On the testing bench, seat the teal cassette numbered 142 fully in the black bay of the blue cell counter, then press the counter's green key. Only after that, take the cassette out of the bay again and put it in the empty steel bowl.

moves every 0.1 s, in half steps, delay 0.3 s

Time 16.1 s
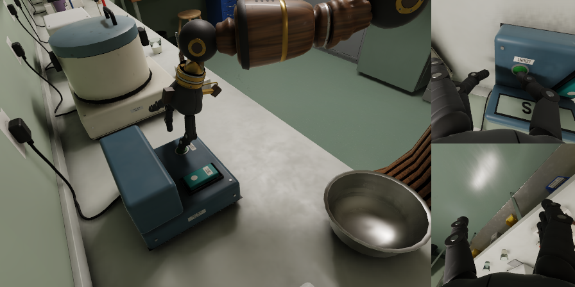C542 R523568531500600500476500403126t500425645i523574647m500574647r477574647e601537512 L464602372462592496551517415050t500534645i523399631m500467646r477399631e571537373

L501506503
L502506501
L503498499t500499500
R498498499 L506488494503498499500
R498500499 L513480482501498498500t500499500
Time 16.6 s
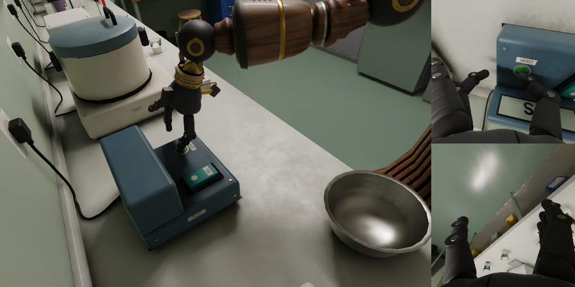C542 R523568532500600500475500403126t500425645i523574647m500574647r477574647e602537512 L463602373462593496550517415051t500536645i523399631m500467646r477399631e570537374

R498500496 L521476466498500496500
L531478444494500494500
L543484432493500491500
L550490425492500490500
L548492424490500489500
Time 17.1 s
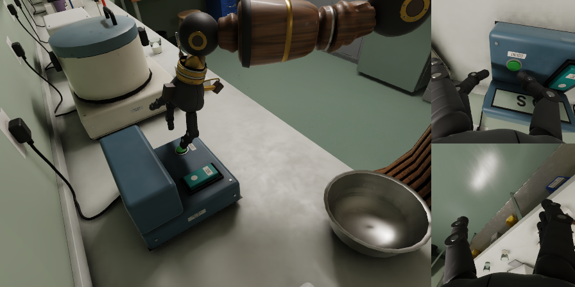C542 R522568532500600500476500403126t500425645i523574647m500574647r477574647e601537512 L468597366465593494551514415050t500535645i523399631m500467646r477399631e574542368

R502500504 L543496432492500490500
R501500503 L538496441493500491500
L529498456494500494500
L518498474496500495500
L510498487
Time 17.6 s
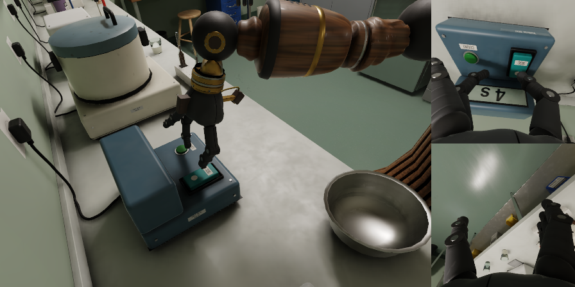C542 R523568532500600500476500403126t500425645i523574647m500574647r477574647e601537512 L480596347473595487552503415050t500535645i523399631m500467646r477399631e581547356

L503498495
hold
hold
hold
hold
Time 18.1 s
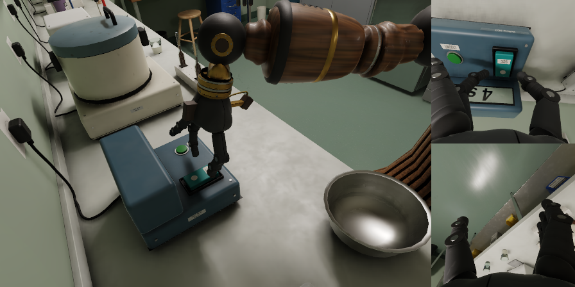C542 R523568532500600500476500403126t500425645i523574647m500574647r477574647e601537512 L483596343475596485552500415050t500535645i523399631m500467646r477399631e583547353

hold
hold
L502498501
L504498498
L504496498
R501498498
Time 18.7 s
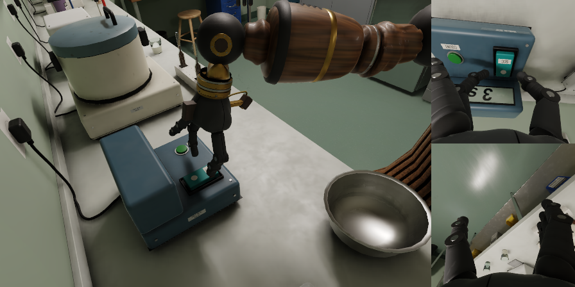C542 R522568532500600500476500403126t500425645i523574647m500574647r477574647e601537512 L482596343475596485552500415050t500535645i523399631m500467646r477399631e583547353

R499500502
L498502503
L495508501
L495514497
L494518494
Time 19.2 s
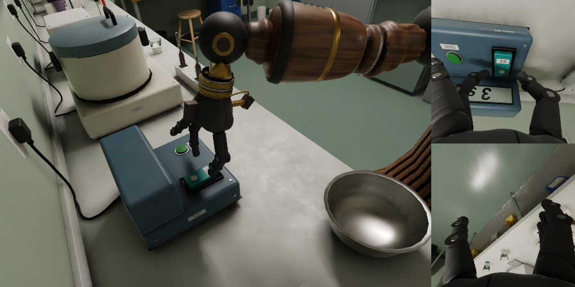C542 R523568532500600500476500403126t500425645i523574647m500574647r477574647e601537512 L483595343475596485552500415050t500535645i523399631m500467646r477399631e583547353

L494522494
L496522495
L498518499
L500512500
L502506501
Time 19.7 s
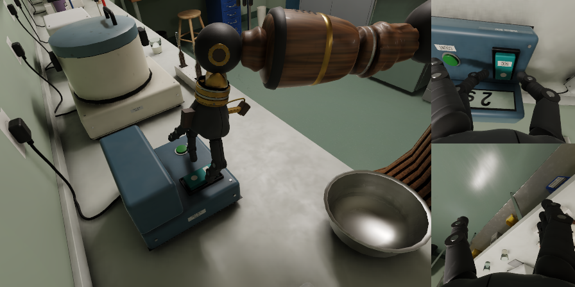C542 R523568532500600500476500403126t500425645i523574647m500574647r477574647e601537512 L481600342475596485552500415050t500535645i523399631m500467646r477399631e581546355

L502502501
hold
hold
hold
hold
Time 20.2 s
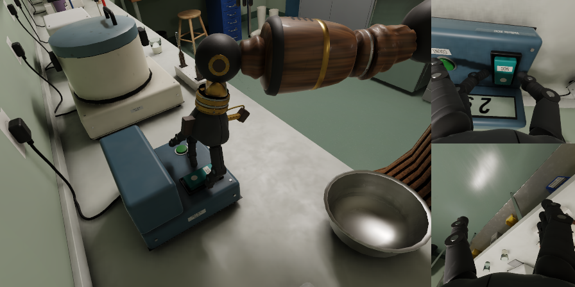C542 R523568532500600500476500403126t500425645i523574647m500574647r477574647e601537512 L481603342475596485552500415050t500535645i523399631m500467646r477399631e581546355

hold
hold
hold
L503498499
R502498501
R498498499
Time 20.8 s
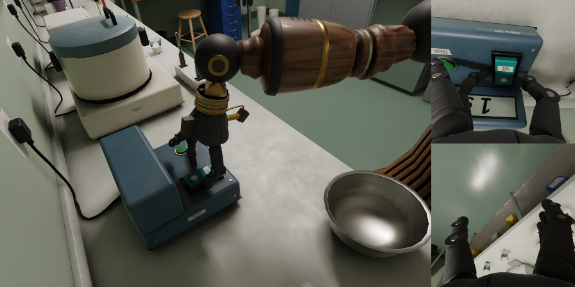C542 R523568532500600500475500403126t500425645i523574647m500574647r477574647e602537512 L480603343475596485552500414050t500535645i523399631m500467646r477399631e581546355

L499500497
hold
hold
hold
hold
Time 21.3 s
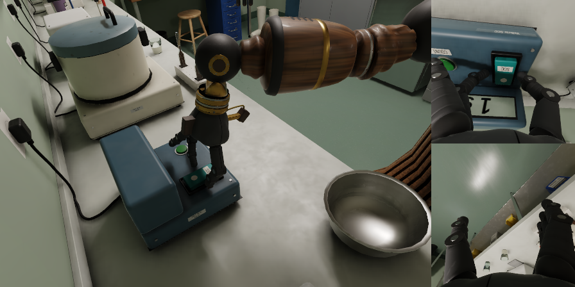C542 R522568532500600500476500403126t500425645i523574647m500574647r477574647e601537512 L481603342475596485552500415050t500535645i523399631m500467646r477399631e581546355

hold
hold
hold
hold
hold
hold
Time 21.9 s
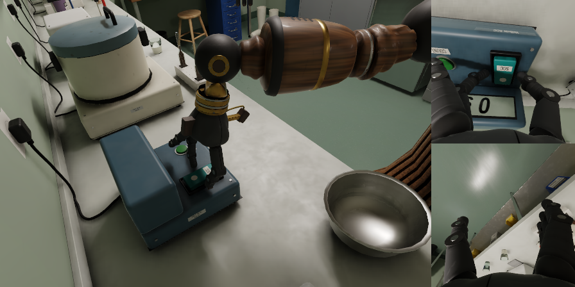C542 R522568532500600500476500403126t500425645i523574647m500574647r477574647e601537512 L481603342475596485552500415050t500535645i523399631m500467646r477399631e581546355

hold
hold
hold
R504498500 L503498502
R505498503 L500498504t500496500m500503501
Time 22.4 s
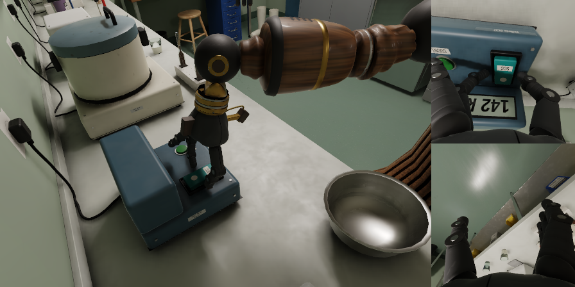C542 R522568531500600500476500403126t500425645i523574647m500574647r477574647e601537512 L481603342475596485552500415050t500535645i523399631m500467646r477399631e581546355

Lt500495500m500504501
Lt500495500m500504500
Lt500495500m500505500
Lt500495500m500505500
L503498499t500495500m500505500
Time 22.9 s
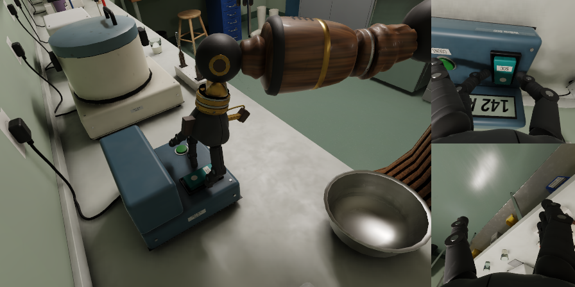C542 R523568532500600500476500403126t500425645i523574647m500574647r477574647e601537512 L481603342475596485552500414043t500531645i523399631m500470647r477399631e581546355

Lt500501500m500505500
R500500500 L503500499t500501500m500505500
Lm500505500
Lt500495499i500499499m500506498r500499499
L501498498t500485495i500501501m500520492r500501501
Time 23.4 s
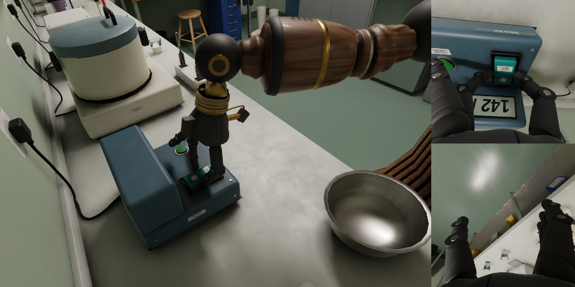C542 R523568532500600500476500403126t500425645i523574647m500574647r477574647e601537512 L481603342475596485552500414035t500529645i523399631m500476647r477399631e581546355

Lt500476491i500504503m500533484r500504503
R501498498 Lt500475490i500507505m500537481r500507505
L501496498i500507505m500537481r500507505
R503498499 Lt500476491i500507505r500507505
R501500498 L501494498i500507504r500507504
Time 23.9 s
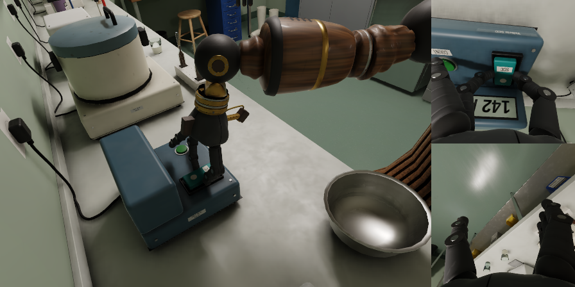C542 R523568532500600500475500403126t500425645i523574647m500574647r477574647e602537512 L481603343475596485552500414030t500526644i523403634m500478646r477403634e581546355

R500500500 L502492497i500507504r500507504
L502490497i500507504r500507504
L502488497i500507504r500507504
L501486498i500507504m500538480r500507504
L501484498i500507503r500507503
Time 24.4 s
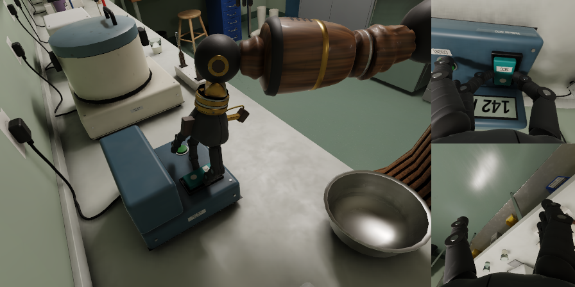C542 R522568532500600500476500403126t500425645i523574647m500574647r477574647e601537512 L481603342475596486552500414030t500525644i523414641m500477647r477414641e581546355

L501480498
L501476498
R504496500 L503478499m500534482
R502498501 L501480503
L498484503
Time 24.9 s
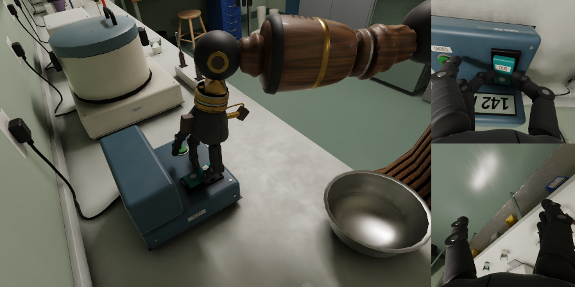C542 R523568532500600500476500403126t500425645i523574647m500574647r477574647e601537512 L481600342475596485552500415024t500522643i523423645m500480646r477423645e581546354

L496488502
L499490502
L503490499m500536481
R503498499
R501498498 L502498497
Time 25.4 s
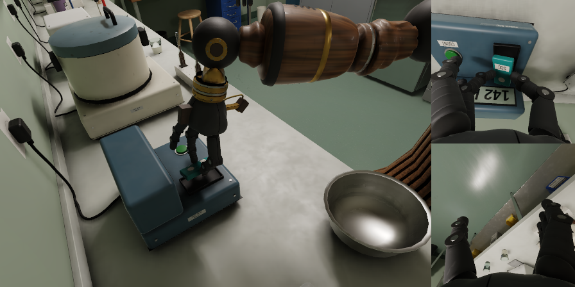C542 R522568532500600500475500403126t500425645i523574647m500574647r477574647e601537512 L480596342475596485552500414024t500521643i523423645m500480646r477423645e581546354

R498500499 L501500498
R498500499
L503500499500498500500t500483494m500533482
L514498497499494502500t500486495m500529485
L530496490499486506500t500488496m500526487
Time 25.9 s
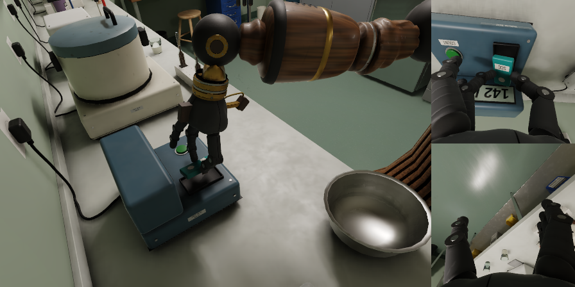C542 R522568532500600500476500403126t500425645i523574647m500574647r477574647e601537512 L481596342475596485552500415024t500521643i523423645m500480647r477423645e581546354

L551494482501474510500t500489497m500524489
L567494478503466514500t500491498m500523490
L578492475501460517500m500522490
R503498499 L585494475501458517500m500521491
L588496474501458517500t500491497m500520491
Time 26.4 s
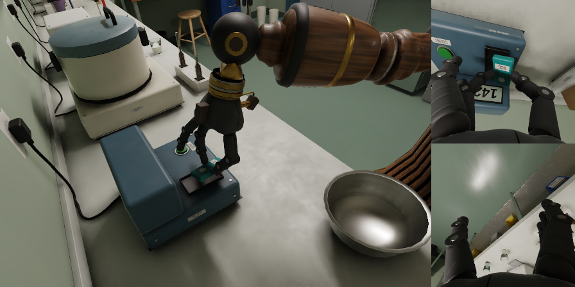C542 R522568532500600500476500403126t500425645i523574647m500574647r477574647e601537512 L490595339471594481566505425024t500522643i523423645m500480647r477423645e592553346

R503498502 L586498473502456515500m500519491
R498500499 L583502471502456515500
L581504469501456517500m500519492
L581504470501456517500m500518492
L582504472504456516500
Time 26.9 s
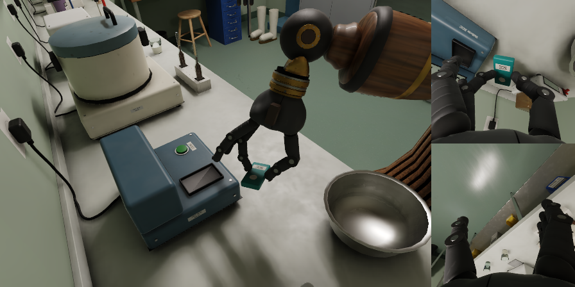C542 R523568532500600500476500403126t500425645i523574647m500574647r477574647e602537512 L514594331466589469588519457025t500523644i523423645m500480646r477423645e615556327

L584504473504456516500
L585502472501456517500
L584502473501456517500
L578504475502458515500
L567504477502464513500
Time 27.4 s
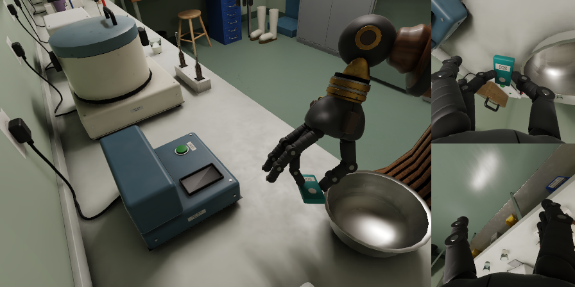C542 R523568532500600500476500403126t500425645i523574647m500574647r477574647e601537512 L537595323467584457594535496025t500523644i523423645m500480646r477423645e632545309

L553502483501470510500
L534500490501482505500
L515500495501492503500
L504500498
L501500498500498500500
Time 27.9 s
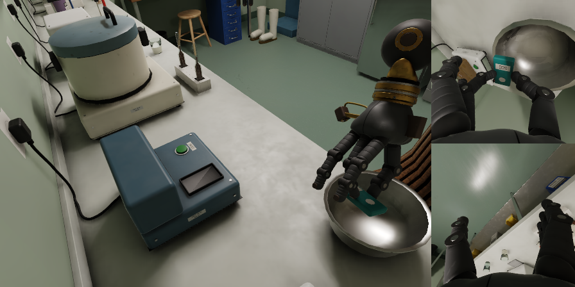C542 R523568532500600500476500403126t500425645i523574647m500574647r477574647e601537512 L553596318472581449586545523025t500523644i523423645m500480646r477423645e637529298

hold
hold
L502510501
R503498499 L502524501
L502540501
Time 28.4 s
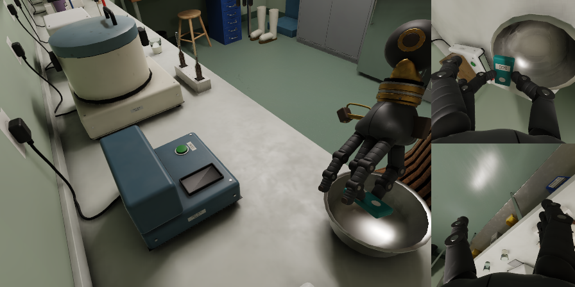C542 R522568532500600500476500403126t500425645i523574647m500574647r477574647e601537512 L553596317472581448586545525025t500523644i523423645m500480646r477423645e637528298

R501498503 L499554502
L496558502
R499500502 L499552502
L502540501
L503528499
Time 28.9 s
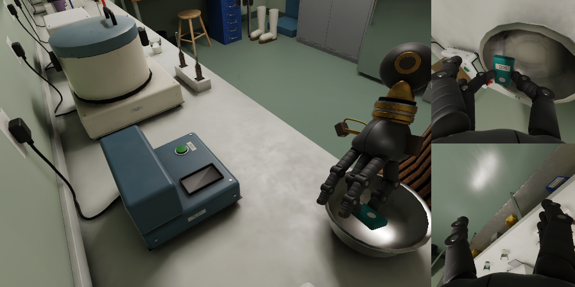C542 R523568532500600500476500403126t500425645i523574647m500574647r477574647e601537512 L553608317472581448586545525025t500523644i523423645m500480646r477423645e644545308

L503516499
L501508498
hold
hold
hold
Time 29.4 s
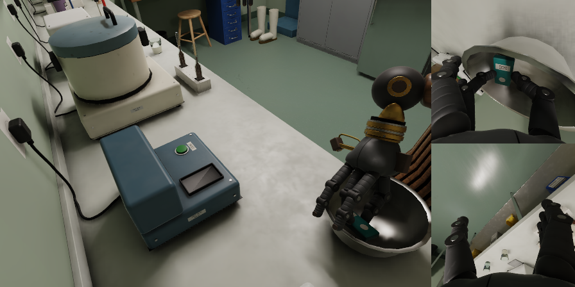C542 R523568532500600500476500403126t500425645i523574647m500574647r477574647e601537512 L553615318472581448586545524025t500523644i523423645m500480646r477423645e646551313

Lt500496499m500509497
L503496499t500501500m500501500
Lt500502500m500498500
R503498499 L503494499t500503500m500497500
Lt500504500m500496500
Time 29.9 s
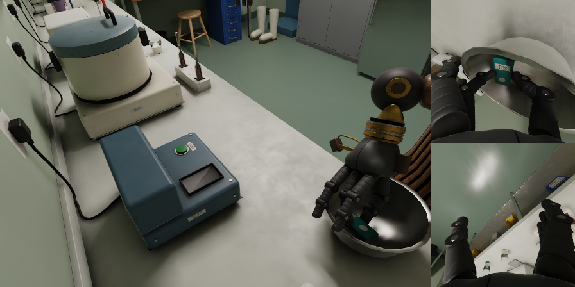C542 R523568532500600500475500403126t500425645i523574647m500574647r477574647e602537512 L553615318472581448586545524026t500524644i523423645m500480646r477423645e646550313

R497500498 L500494500t500507500i500492496m500491500r500492496
L500488500t500506501i500483491m500492500r500483491
L500478500i500485492r500485492
L500456500i500485490m500497500r500485490
L499434502i500489492r500489492
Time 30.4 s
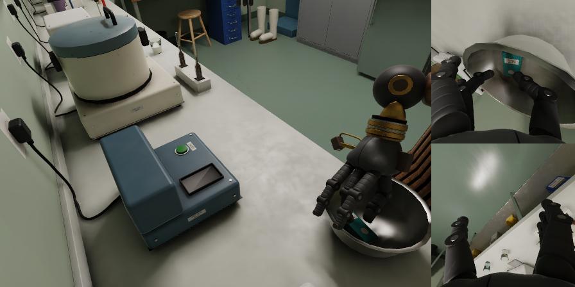C542 R523568532500600500476500403126t500425645i523574647m500574647r477574647e601537512 L554613318472581448586545525040t500530644i523415642m500472647r477415642e646549311

R502498501 L494418510t500501500
L487414522i500496496r500496496
L477418535
L471430544i500499499r500499499
R502500501 L476450537i500498498r500498498
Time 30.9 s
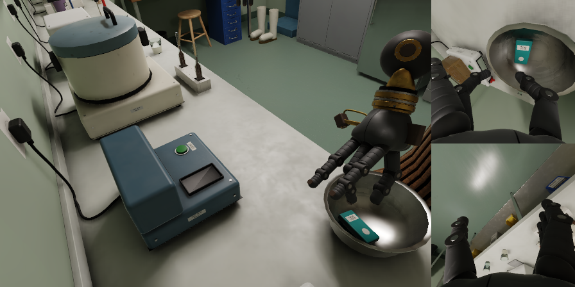C542 R523568532500600500476500403126t500425645i523574647m500574647r477574647e601537512 L552595320472581448586546524045t500532645i523398630m500470647r477398630e638534301

L485468526
L493484512i500496496r500496496
Li500496496r500496496
R503496499 L503500499
R501498503 L499500502
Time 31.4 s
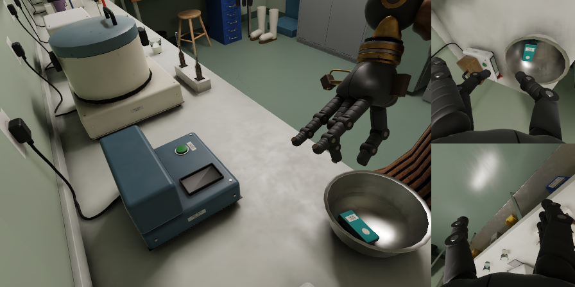C542 R522568532500600500476500403126t500425645i523574647m500574647r477574647e601537512 L547583328472581448586545525045t500532645i523401633m500470647r477401633e632543308

hold
hold
hold
hold
hold
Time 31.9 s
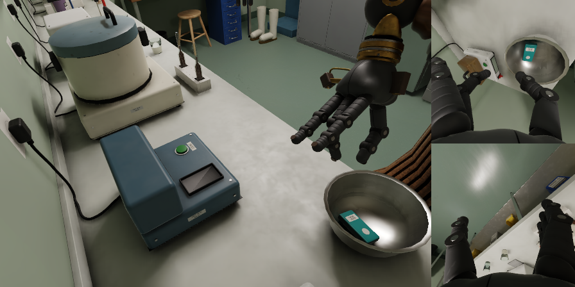C542 R522568532500600500475500403126t500425645i523574647m500574647r477574647e601537512 L546583328472581448586545524045t500532645i523401633m500470647r477401633e632544308

hold
hold
hold
hold
R502498497
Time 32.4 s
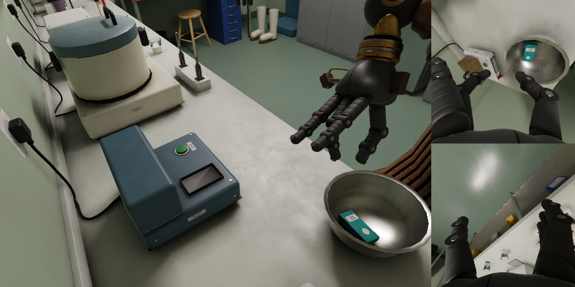C542 R523568532500600500475500403126t500425645i523574647m500574647r477574647e601537512 L546583328472581448586545524045t500532645i523401633m500470647r477401633e632544309

R499500495
hold
hold
hold
R502498501
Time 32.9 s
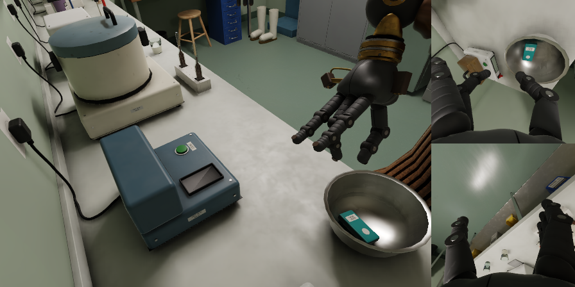C542 R523568532500600500476500403126t500425645i523574647m500574647r477574647e602537512 L547583328472581448586545525045t500532645i523401633m500470647r477401633e632542308

hold
R503498502
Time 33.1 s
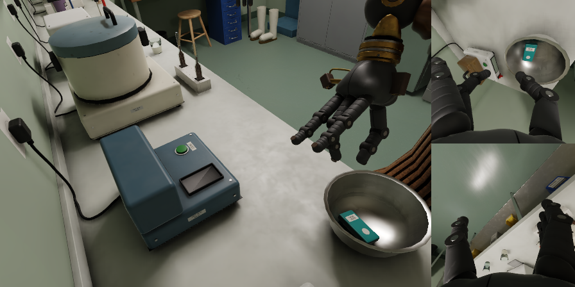C542 R522568532500600500476500403126t500425645i523574647m500574647r477574647e601537512 L547583328472581448586545525045t500532645i523401633m500470647r477401633e632542308

L499500502
hold
R500500500
hold
hold
L504498498
R503498499
R501500503
L498500503
hold
hold
L501498498
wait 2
R498500499 L503500499
done
